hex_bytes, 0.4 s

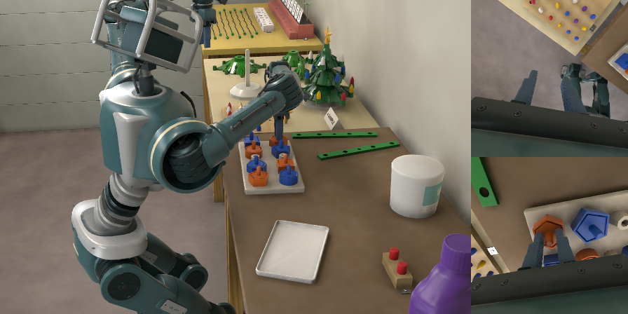R 125 805 1771, 1 100 0, 11 0 -99, 22. L -115 579 2041, -1 100 0, 44 0 -90, 40. Base. Camera 862, -1 45 89, 100 1 0

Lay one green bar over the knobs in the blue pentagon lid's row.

7FF801785800800800C6F800800800800800800A22800800800
